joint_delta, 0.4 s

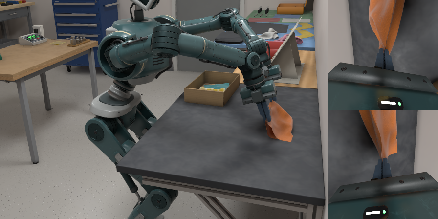R joints 114 34 -126 90 -86 56 144, 581 -195 851, 35 0 -94, 94 1 35, 2. L joints 104 9 -111 75 90 -67 -23, 580 7 852, 35 0 -94, -94 1 -35, 2. Torso joints 267. Base. Camera 690 -1390 1358, -35 86 -37, 93 36 -4

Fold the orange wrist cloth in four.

R459592538681306520668501 L519533456689394534687503 B500500500
